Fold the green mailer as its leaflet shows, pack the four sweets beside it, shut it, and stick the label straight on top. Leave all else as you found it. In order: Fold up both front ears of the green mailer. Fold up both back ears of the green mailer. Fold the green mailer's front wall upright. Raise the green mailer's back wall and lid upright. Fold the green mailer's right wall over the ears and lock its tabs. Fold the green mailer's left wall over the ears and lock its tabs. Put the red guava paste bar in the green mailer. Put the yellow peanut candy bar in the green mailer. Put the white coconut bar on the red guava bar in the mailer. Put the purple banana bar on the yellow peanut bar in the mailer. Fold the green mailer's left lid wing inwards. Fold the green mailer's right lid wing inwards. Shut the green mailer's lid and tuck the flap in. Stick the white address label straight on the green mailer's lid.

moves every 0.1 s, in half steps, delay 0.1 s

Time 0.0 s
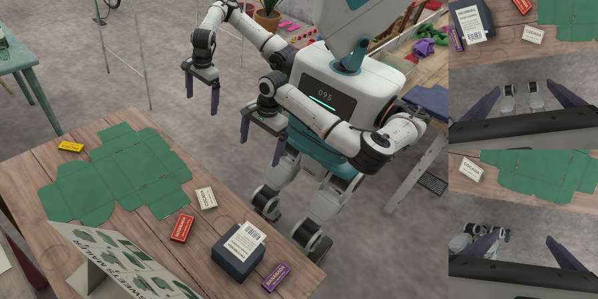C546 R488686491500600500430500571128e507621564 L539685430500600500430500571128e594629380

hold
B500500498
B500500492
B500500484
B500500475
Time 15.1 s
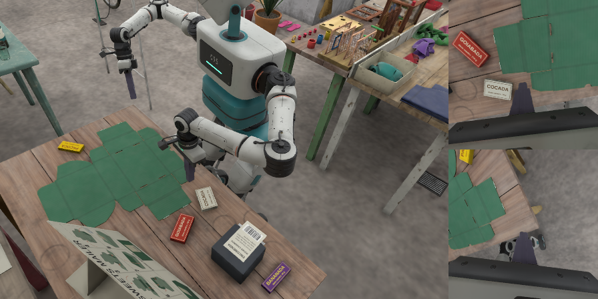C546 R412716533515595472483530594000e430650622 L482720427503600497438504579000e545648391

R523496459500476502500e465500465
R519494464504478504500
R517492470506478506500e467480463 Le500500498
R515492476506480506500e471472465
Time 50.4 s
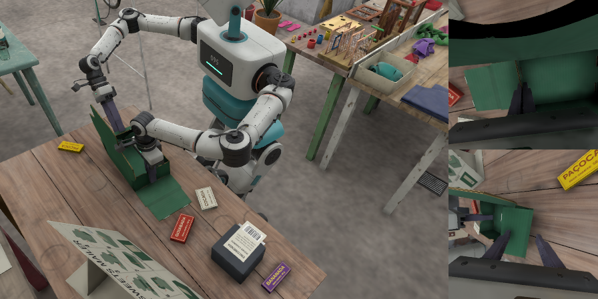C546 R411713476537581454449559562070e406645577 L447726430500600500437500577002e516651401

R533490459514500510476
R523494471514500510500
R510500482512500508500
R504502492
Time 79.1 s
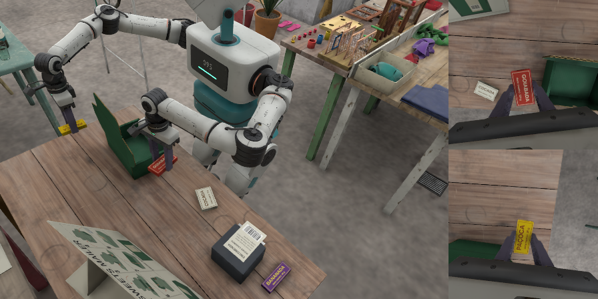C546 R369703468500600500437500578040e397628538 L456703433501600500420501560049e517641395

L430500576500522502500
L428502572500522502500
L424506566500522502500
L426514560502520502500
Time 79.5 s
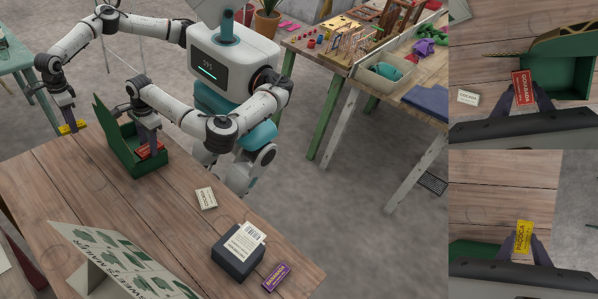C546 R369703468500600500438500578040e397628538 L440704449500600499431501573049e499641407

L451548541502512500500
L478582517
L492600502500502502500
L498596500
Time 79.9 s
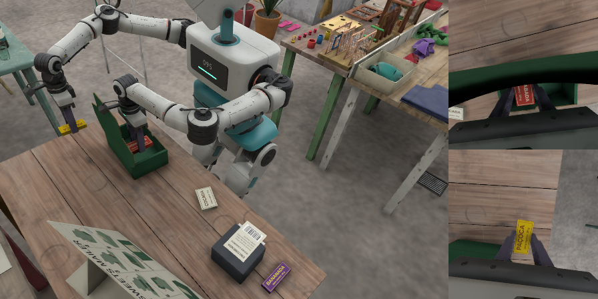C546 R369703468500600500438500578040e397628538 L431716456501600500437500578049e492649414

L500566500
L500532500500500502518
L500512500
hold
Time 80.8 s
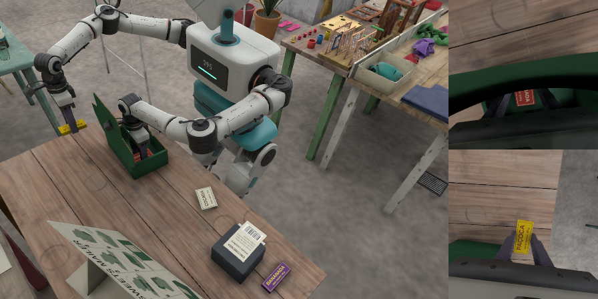C546 R369703468500600500438500578040e397629538 L431729456500600500438500578067e493654414

R502454506 L500456498
R506410512 L500412498
R512390516e514446516 L502392500500498500500
R516394518 L510400496500496498506
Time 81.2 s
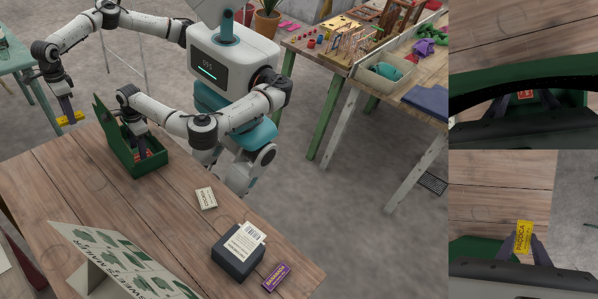C546 R371688471500600500438501578040e399621540 L431714456499600500437500578067e493646413

R520396519 L537432477500482498500
R528398517 L565466458500464500500
R540402515 L584488444500456500500
R552408513 L588496442500454498500
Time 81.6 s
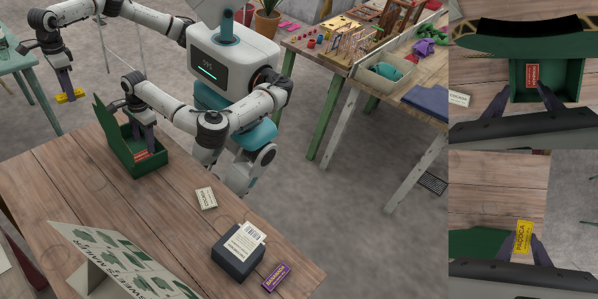C546 R377665474500600499438501578040e402612544 L443704448499600500422499562073e504641403

R566420512 L588500444500452498500
R578432506e522460513 L590502444500452498500
R590450498e522462509 L590502442500454498500
R600466493e520470503 L590502442500454498500
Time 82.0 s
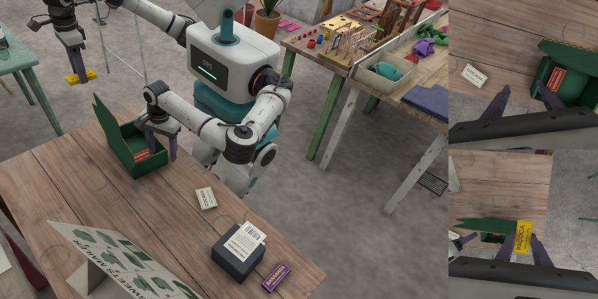C546 R393650476500600500438500578040e407604547 L462704436499600500405499531073e524641392

R604486487e518476496 L588500442500454498500
R600504483 L588500442500454498500
R587530482 L588500442500452498500
R568556488 L590502442500452498500
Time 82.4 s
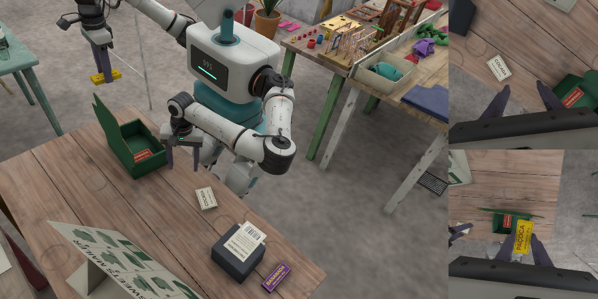C546 R414651472499600500438500578040e410600546 L481704423499600500400499495073e547642387

R538584493 L588500442500454498500e614498505
R510600498 L581500448500458500500
R498606500e478534501 L549500469500474500500
R498606500e482532498 L516500488
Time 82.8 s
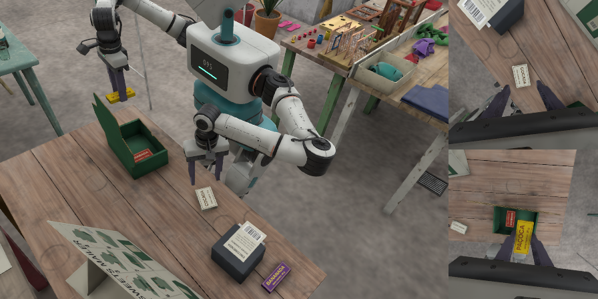C546 R419672471500600500438500578040e406606545 L498704413499600500406499467073e569643389

R498606500 L500500498
R500606500
R500606500
R500606500e484538484
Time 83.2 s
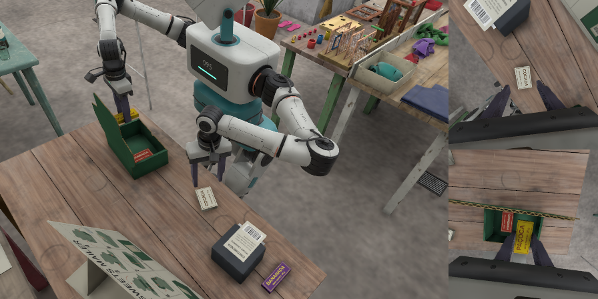C546 R419695471500600500438500578040e401615543 L498704412500600500406500467073e569643389

R500606500e489536480
R500606500
R500606500
R500600500
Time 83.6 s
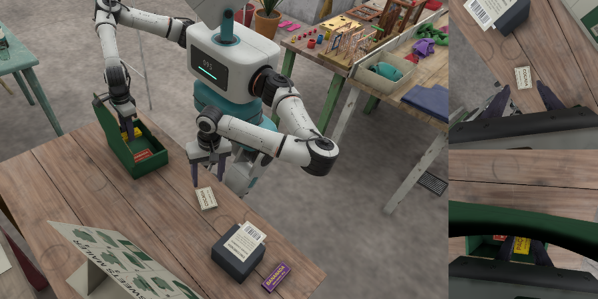C546 R419719471501600500438500578040e399624538 L498704412500600500406500467073e569643389

R500568500
R500532500500500502516
R500510500
R500504500
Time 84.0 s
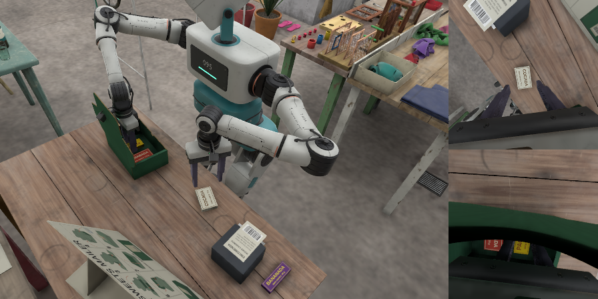C546 R419729471500600500438500578040e398629536 L498704412500600500406500467073e569643389

hold
hold
hold
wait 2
R500456500e504472512 L500538498500500500497
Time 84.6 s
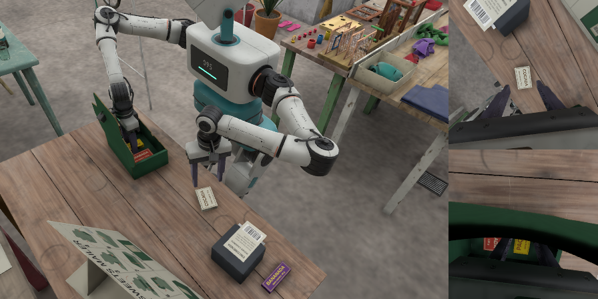C546 R419729471500600500438500578056e398629536 L497704412500600500406500467073e569643389

R500412500e507452522 L498574498500500500496
R500394500e509450528 L500584500
R498402508500502498497e509456532 L498576500
R487420534498518496496 L498566500500500500497
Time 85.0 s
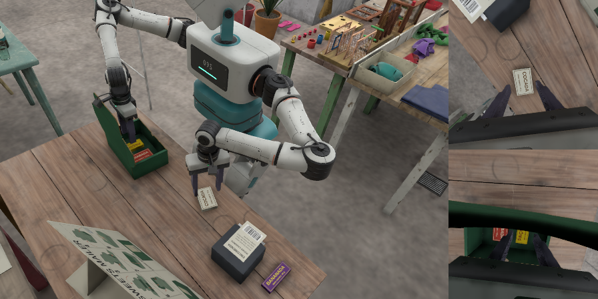C546 R419709472500600500438500579056e400619542 L497720412500600500406500467069e568648389

R476442563496534496500 L500556500
R466464581496544494500 L500538500500500500497
R456478587496548492500 L500520500
R448488585496552490497 L500508500500500502497
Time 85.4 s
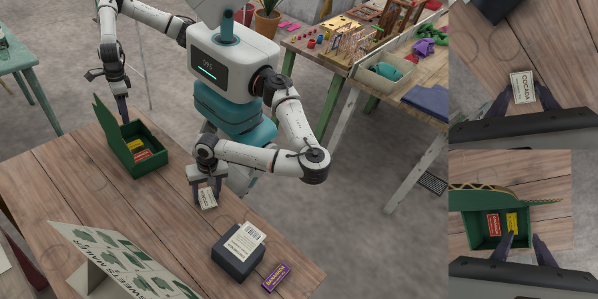C546 R412699488504600495465506593052e399619565 L497729412500600500406500467063e568651389

R442492580496552490500e515526606
R438496578498552490497 L500500500500500500497
R436498576498552490500
R432498574498554490497 L500500500500500500497
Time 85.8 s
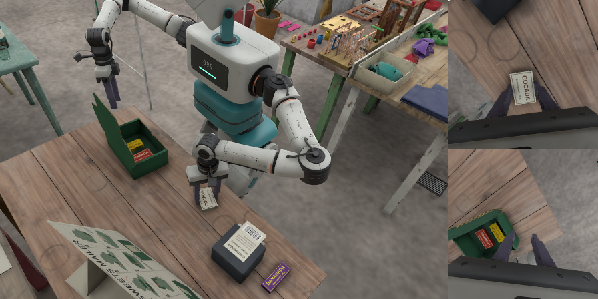C546 R399698505509599489505510599046e403627587 L497730412500600500406500467057e568652389

R436498568500550490500
R461498543500530494497
L500500498500500500496
R498500500502500500500 L500500498500500500508
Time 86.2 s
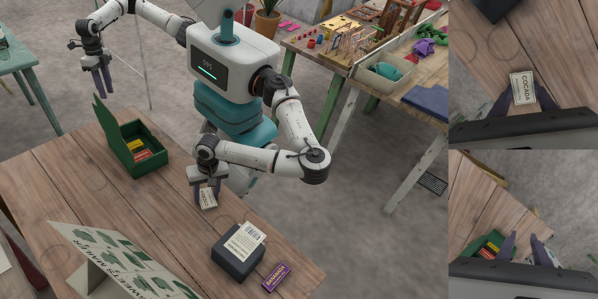C546 R390697515511598486529511595040e407633596 L497730412500600500406500467056e568652389

hold
hold
hold
hold
hold
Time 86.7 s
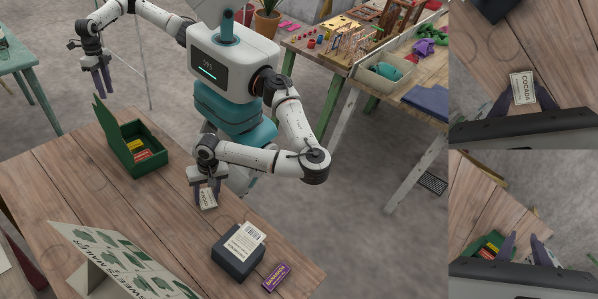C546 R390697515511598487528510595040e406633595 L497730412500600500406500467056e568652389

hold
L500456500
L500414500
L500396500
L496404504500504498500
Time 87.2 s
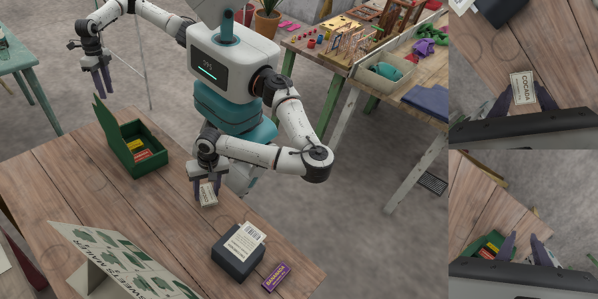C546 R390697515511598487528510595040e406633595 L497718412499600500406499467056e569647389

L471428519500516498500e458470491
Re498508502 L443456538500530498500e420474490
L425480550500538500500e398480491
L419494554500542500500
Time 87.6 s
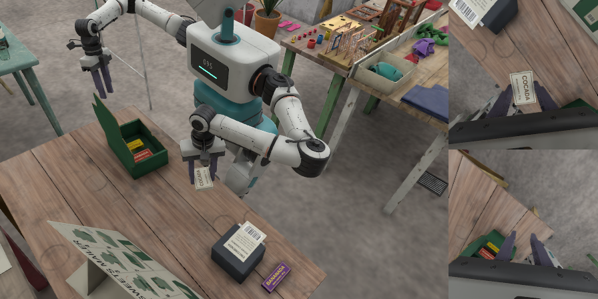C546 R390698515511598487528510595040e406634595 L489704418501600500402501482056e554642387

L417500554500544502500
L416502556500546502500
L414500556500546502500
L414498556500544502500
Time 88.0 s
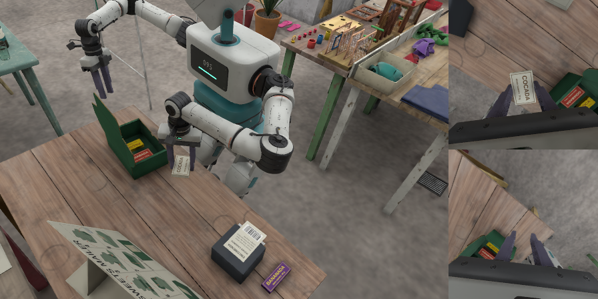C546 R390697515511598487528510595040e406634595 L471704430501600500401501516056e530641390

L416500556500544502500
L416500556500544502500
L417500554500544502500
L417500554500544502500
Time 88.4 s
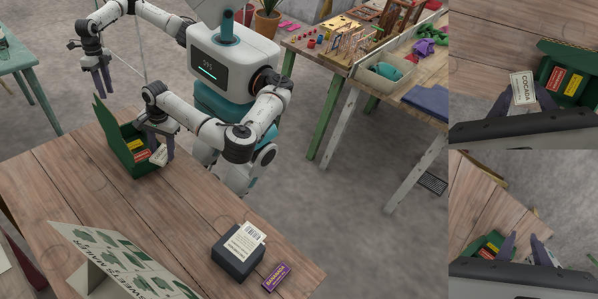C546 R390697515511598487528510595040e406634595 L452704442501600500412501548056e510641399

L416500556500544502500
L419504554500542502500
L435530540500534502500
L457560527502522502500
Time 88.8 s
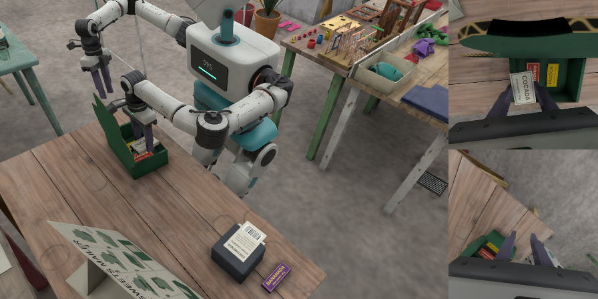C546 R390697515511598487528510595040e406634595 L435705454500600500432501573056e495643412

L478584511502510502500
L494590502
L500564500
L502532498500500500515
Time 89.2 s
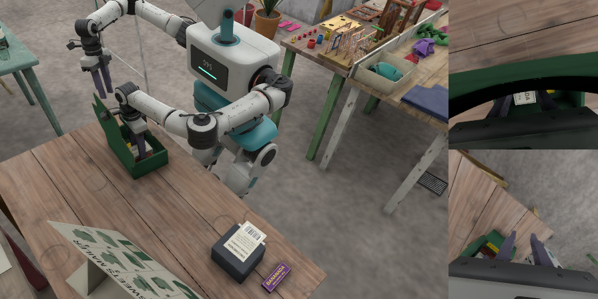C546 R390697515511598487528510595040e406634595 L431722456500600500437500578056e493651414

L500512498
L500506498
L500502500
hold
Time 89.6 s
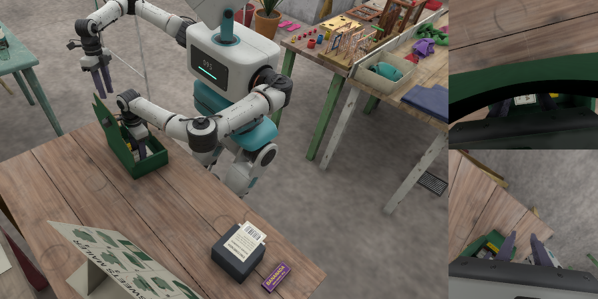C546 R390697515511598486528510595040e406634595 L431725456500600500437500578071e493652414

hold
hold
hold
L500454500
L502410498500498500497
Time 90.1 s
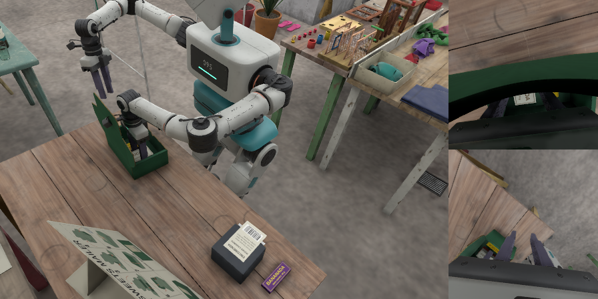C546 R390698515511598487528510595040e406634595 L431722456500600500437500578071e493650414

L512398492500492500500
L530414485500484498500
L555446467502466498500
L579478452502450496497e566486442
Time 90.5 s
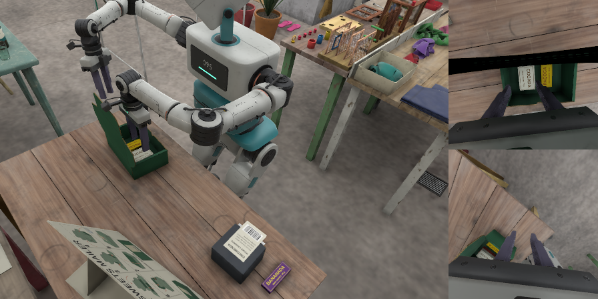C546 R390698515511598486528510595040e406634595 L437703452500600501427500568068e498641408

L590494444502442496500e580490438
L590498442502442494497
L590498440502440494500
L588496436502438494497
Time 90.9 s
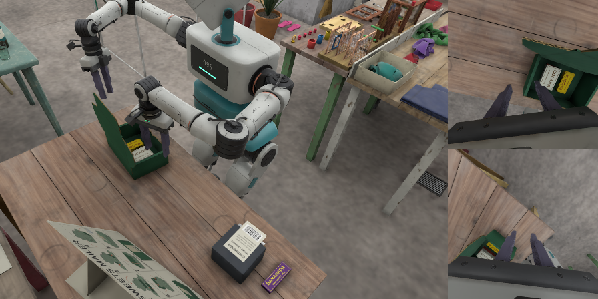C546 R390698515511598486528510595040e406634595 L457702440502600502405501531062e517640395

L586498436502438494500
L584500434500438492500
L582500432500438492500
L582500432500438492500
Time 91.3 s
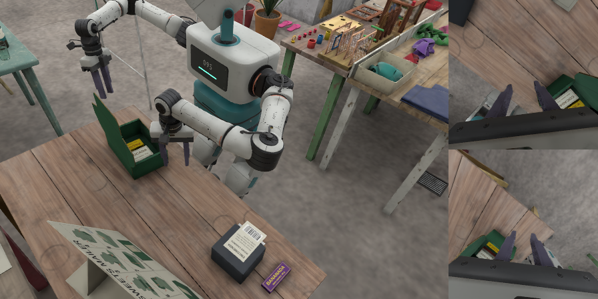C546 R390698515511598486528510595040e406634595 L475702425504600505401505484059e539641388

L580500430500438492500
L578500428498438492500e594496501
L576500426498438492500
L576500426498438492500
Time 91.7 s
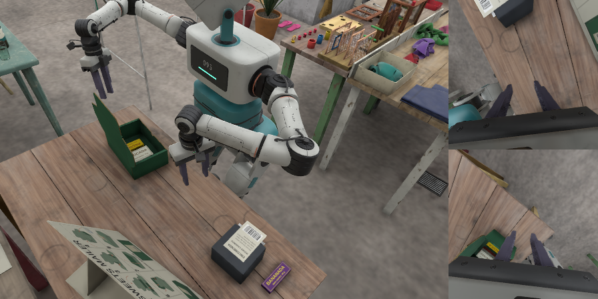C546 R390698515511598486528510595040e406634595 L492702410506600507420509440059e561641388

L574502424498438490500
L574502424498438490500
L572502424496438490500
L572502424496440492500
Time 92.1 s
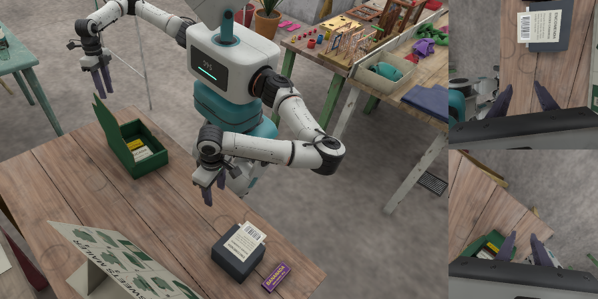C546 R390697515511598486528510595040e406634595 L508702393509599510457512410059e577643391

L572502422496440490500
L572502422496440490500
L572502422496442490500e534498517
L570502422494442490500e526496513
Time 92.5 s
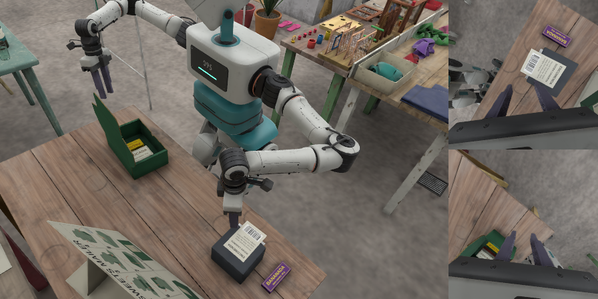C546 R390697515511598486528510595040e406634595 L524703376510599512502512401059e586644395

L570502422494442490500
L572504422494444488500
L572502422494446488500
L572502422494446490500
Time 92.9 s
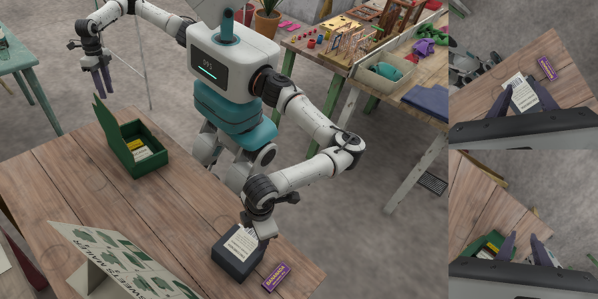C546 R390698515511598487528510595040e406633595 L540703359513598514545507411059e589644396

L572502422494446490500
L566502428492452490500
L539500455494470492500
L512500484
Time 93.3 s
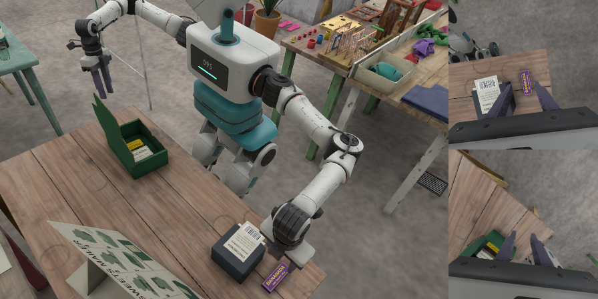C546 R390697515511598487528510595040e406633595 L553703345514598516573501431059e587645395

hold
hold
hold
hold
hold
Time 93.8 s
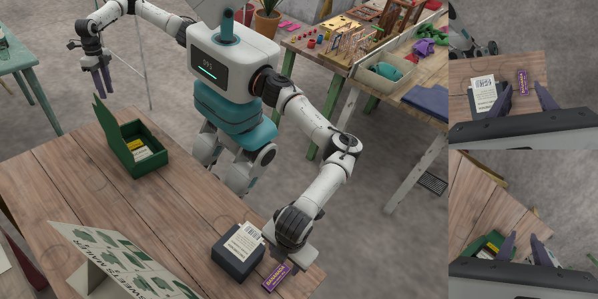C546 R390697515511598487528510595040e406633595 L553703345514598515572500431059e587645395

L498498498
hold
L498500500
hold
hold
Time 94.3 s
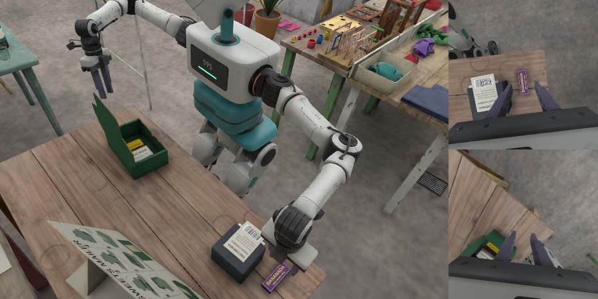C546 R390697515511598487528510595040e406633595 L553703345514598515572500431059e587645395

L500538502500500500497
L500574504500502500496
L500584504
L500578504
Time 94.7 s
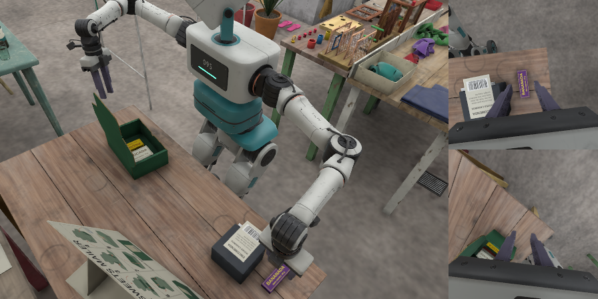C546 R390697515511598487528510595040e406633595 L553716345515598515572500430055e587647395

L500568502500502500497
L500556500
L498538500500500502497
L500520500
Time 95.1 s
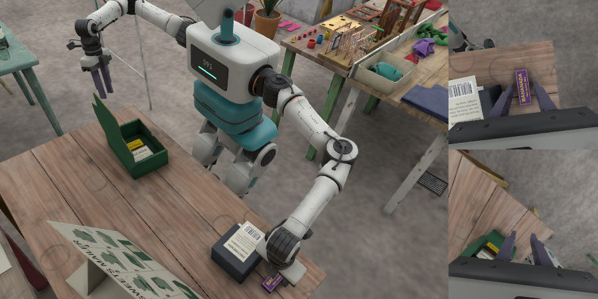C546 R390697515511598487528510595040e406633595 L552728346515598515571500430049e586649395

L500508500498500500497
hold
L500500500500500500497
hold
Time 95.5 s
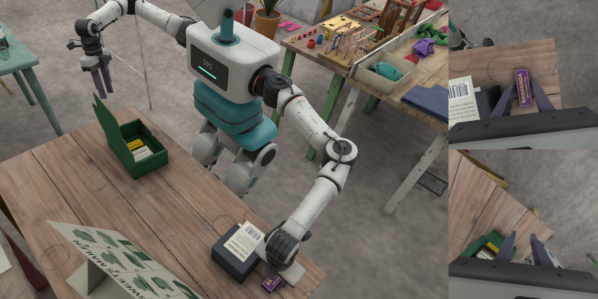C546 R390697515511598487528510595040e406633595 L552729346515598515571500430043e586649395

L500498500500500500497
hold
L500500500500500500497
hold
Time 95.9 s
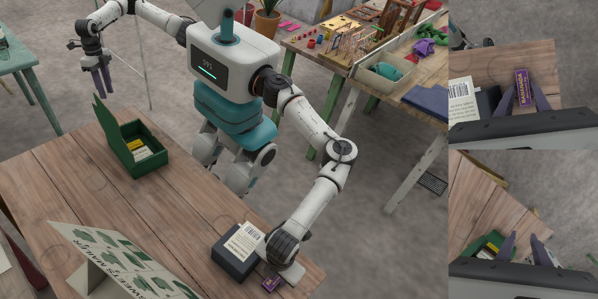C546 R390697515511598487528510595040e406633595 L552729346515598515571500430037e586649395

L500500500500500500497
hold
L500500500500500500497
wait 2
L500454500500500500496
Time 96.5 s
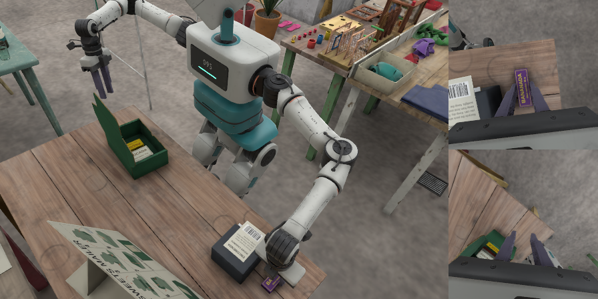C546 R390697515511598487528510595040e406633595 L552729346515598515571500430034e586649395

L500408500500500500508
Re500502500 L498388502e506474504
L492396508500504500500
L467428531502522504500
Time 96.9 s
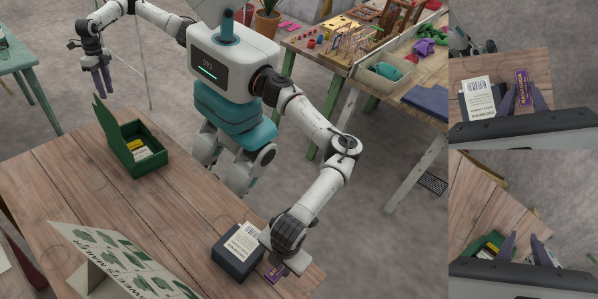C546 R390697515511598487528510595040e406634595 L552708346514598514570500429034e588645396

L442462556504540508500
L426484572504550510500
L420492576504552512500
L420498576504552512500
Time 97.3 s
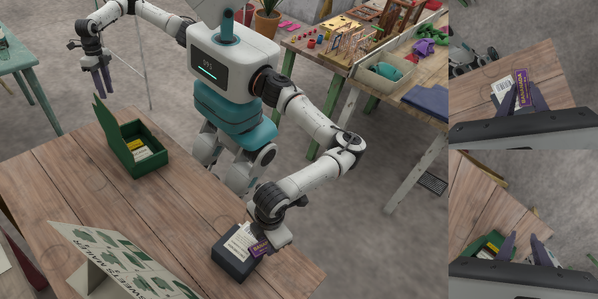C546 R390697515511598487528510595040e406634595 L537702360512599511542505409034e589645397

L420498576504554512500
L420498576502554512500
L420498576502554512500
L420498576502554510500e466490485
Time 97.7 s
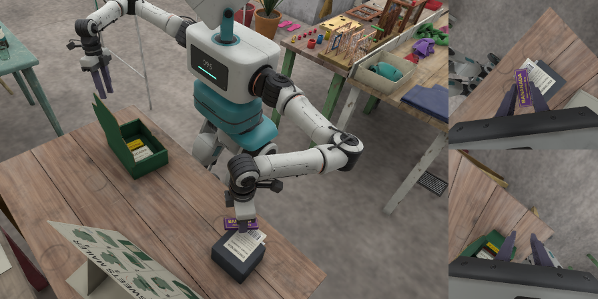C546 R390697515511598487528510595040e406634595 L520702377508599507502507400034e586644395

L420498574500554510500e462488483
L420496574500554510500e452490481
L422498576500554508500e445496479
L420498574498554508500e435490480
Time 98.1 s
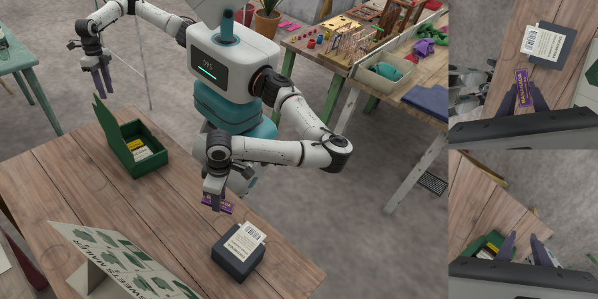C546 R390697515511598487528510595040e406633595 L503701393504600504461505408034e575642391

L420500574498554508500
L422498574498554508500
L420498572498554508500
L420500572496554506500
